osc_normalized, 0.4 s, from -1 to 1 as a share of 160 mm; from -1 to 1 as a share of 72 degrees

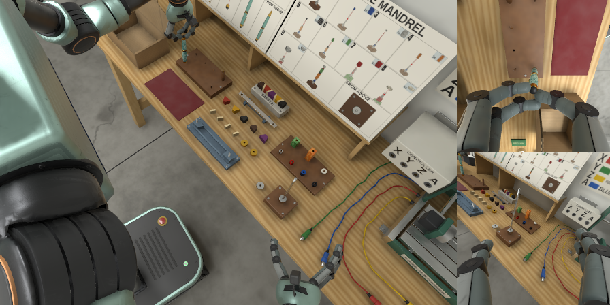R 408 -351 192, 75 55 -36, 66 -65 39, 126, tips 0 -75 146, 12 74 147, -12 74 147. L 508 430 141, 0 4 -100, -100 -10 0, 0, tips 0 10 131, 12 -12 132, -12 3 127. Base. Camera 170 -336 927, 27 35 -90, 84 -54 4

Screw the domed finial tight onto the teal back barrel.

[0.000, 0.000, 0.000, 0.000, 0.000, 0.000, -1.00, 0.000, 0.000, 0.000, 0.000, 0.000, 0.000, 0.000, 0.000, 0.000, 0.017, -0.008, 0.007, -0.003, 0.026, -0.494, 1.00, 0.000, 0.000, 0.000, 0.000, 0.000, 0.000, 0.000, 0.000, 0.000, 0.000, 0.000, 0.000]
